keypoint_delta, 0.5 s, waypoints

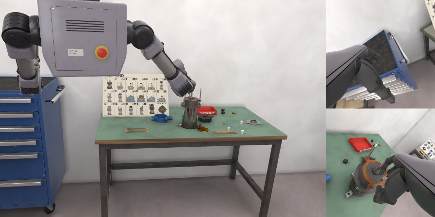R 173 416 1642, -1 100 3, 84 0 54, 17, tips 15 24 109, 23 68 110, 5 45 62, -12 43 56, -28 40 51. L -751 240 1458, 0 100 0, 32 0 -95, 96, tips 15 12 123, 26 -105 124, 5 -106 125, -16 -106 122, -40 -102 103. Base. Camera 653, 1 30 95, 100 -4 0

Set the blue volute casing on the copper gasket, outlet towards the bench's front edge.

R500438501504500501496500495t500501500i500500500m500499510r500498507l500498506 L500500500t500500500i500500500m500500500 B500500500
